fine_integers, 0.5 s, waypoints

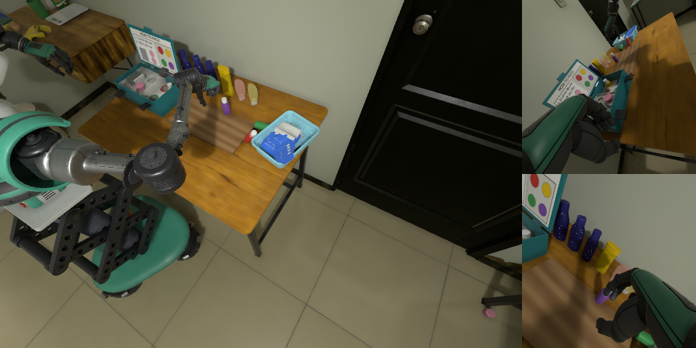R 568 -289 879, 2 15 -99, 99 15 5, 38, tips 15 20 124, 24 73 125, 7 73 126, -10 40 66, -21 39 59. L 415 349 922, 9 -14 -99, -49 86 -17, 22, tips 15 -29 125, 21 -65 125, 4 -65 126, -13 -66 122, -28 -68 109. Base. Camera 31 -874 1528, 42 30 -86, 47 -88 -7
56815,-28899,87899,-19828,-23226,-1995,3774,1462,2039,12423,2372,7333,12547,670,7295,12561,-994,4011,6574,-2132,3883,5937,41456,34913,92215,-7891,29829,-2501,2151,1498,-2854,12461,2084,-6526,12533,442,-6483,12550,-1262,-6567,12167,-2791,-6811,10920,0,0,0

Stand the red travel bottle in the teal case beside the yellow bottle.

55269,-48906,85785,-21807,-20375,-2671,3785,1474,2015,12425,2368,7276,12544,667,7302,12557,-1001,4049,6543,-2108,3882,5944,41496,34926,92196,-7891,29830,-2493,2203,1495,-2864,12461,2087,-6531,12532,440,-6499,12557,-1262,-6524,12186,-2786,-6828,10921,-7,14,-2
